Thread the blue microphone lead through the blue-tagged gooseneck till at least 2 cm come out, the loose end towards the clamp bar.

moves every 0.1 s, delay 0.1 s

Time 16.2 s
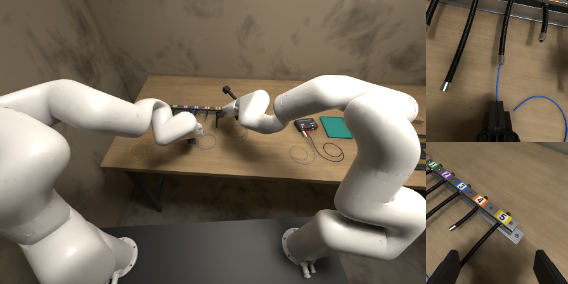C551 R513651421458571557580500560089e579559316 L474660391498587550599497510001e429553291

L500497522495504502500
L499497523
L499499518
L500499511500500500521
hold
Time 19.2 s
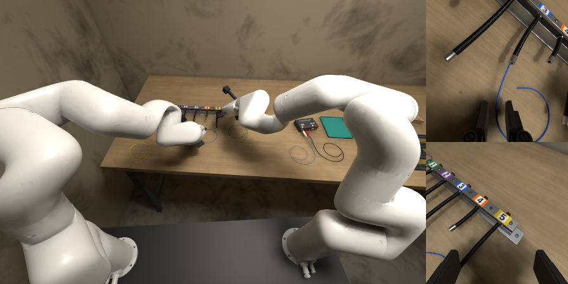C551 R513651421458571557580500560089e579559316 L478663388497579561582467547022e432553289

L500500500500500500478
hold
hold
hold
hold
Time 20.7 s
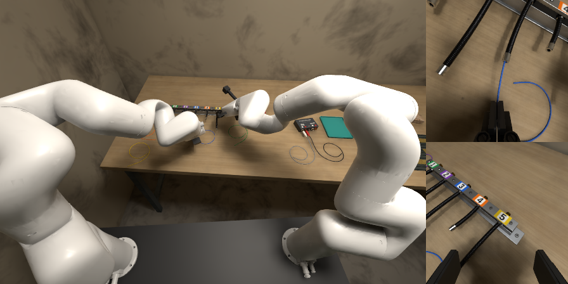C551 R513651421458571557580500560089e579559316 L477661389499587550593482532001e430553289

L496496512490516508500
L496497514490516508500
L496497519492512506500
L497497522495508504500
L499498519
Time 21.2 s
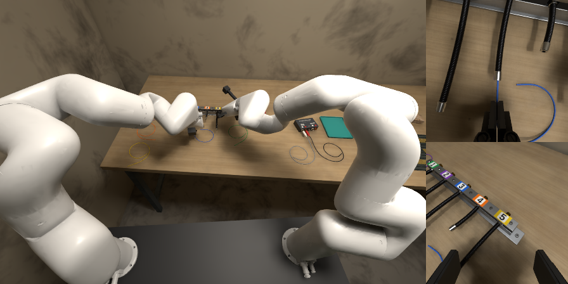C551 R513651420458571557580500560089e579559315 L474659397499593536600497509001e429555295

L499499513500501501521
hold
hold
L499500500
L500499500500499499500
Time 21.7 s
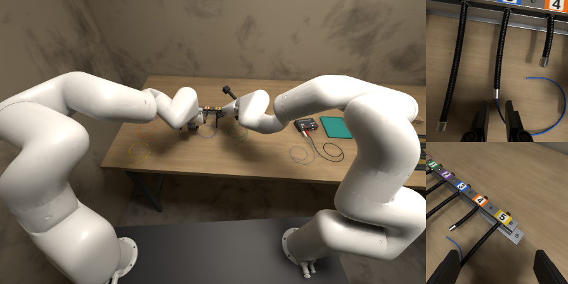C551 R513651421458571557580500560089e579559316 L474659400498593536600498509022e430556298

L500496500502494497500
L500493500504489495500
L501492499505486493500
L501492499506485492500
L501494497506485492500
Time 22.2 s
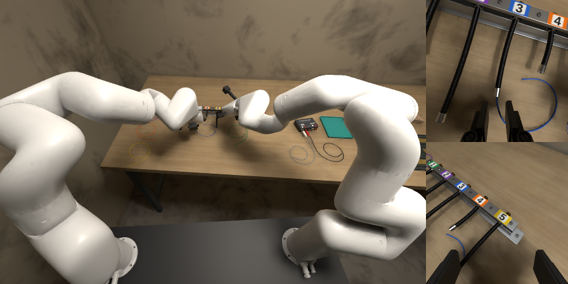C551 R513651421458571557580500560089e579559316 L474656400500592540597490523022e430555296

L503495496505485493500
L503496495505484493500
L503497495506484493500
L503501493505485493500
L504502494505486492500
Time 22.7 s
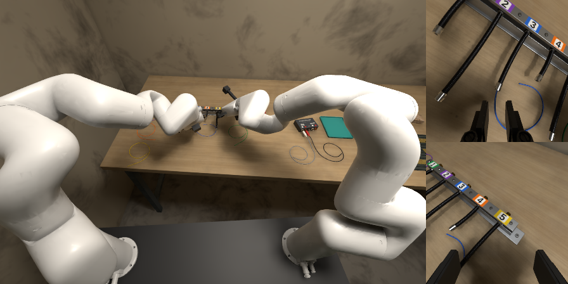C551 R513651421458571557580500560089e579559316 L476655398499587549584474547022e430554291

L504502494505486493500
L504504493505488494500
L504502495503492496500
hold
hold
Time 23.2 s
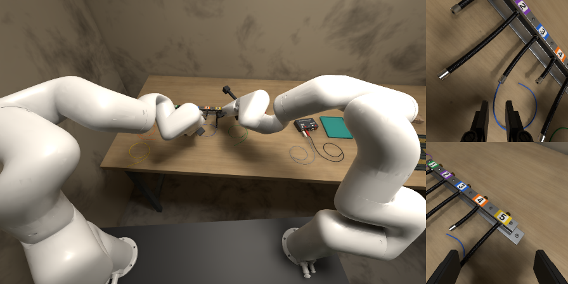C551 R513651420458571557580500560089e579559316 L477656395498584554573464559022e431553290

hold
hold
L505508498503497499500
L510516496505495497500
L511520495505495497500
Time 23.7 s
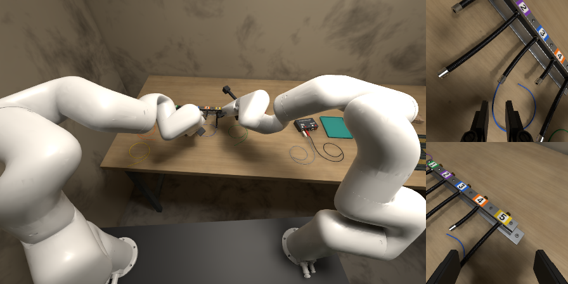C551 R513651421458571557580500560089e579559316 L478657395497583556571462559022e432554290

L504514499504495497500
L500507501
L501504498501499500500
hold
L500500500500500500478
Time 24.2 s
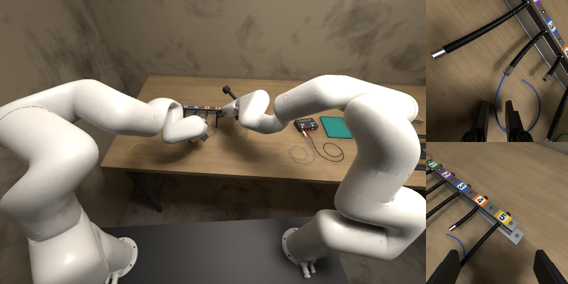C551 R513651421458571557580500560089e579559316 L480662394497580560566457561022e437556291

hold
hold
hold
L500500500500501501500
L498499499497506503500
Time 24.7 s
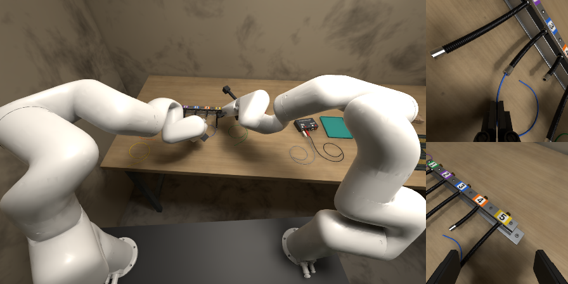C551 R513651421458571557580500560089e579559316 L480662394497580560566457561001e437556291

L497498498493512505500
L495497498490515506500
L496498498490516506500
L496498499490515506500
L495498501490515507500
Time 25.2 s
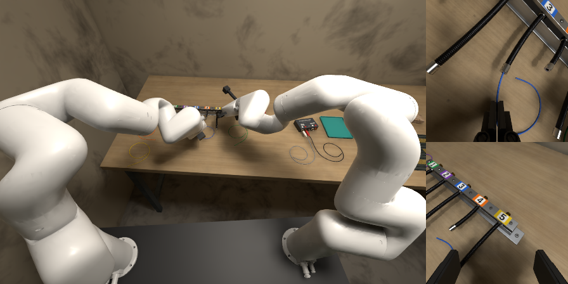C551 R513651421458571557580500560089e579559316 L478662393501588548583472549001e432554292

L495496502490516507500
L495497502490516507500
L494497504490516506500
L495498505490515506500
L495498505490516506500
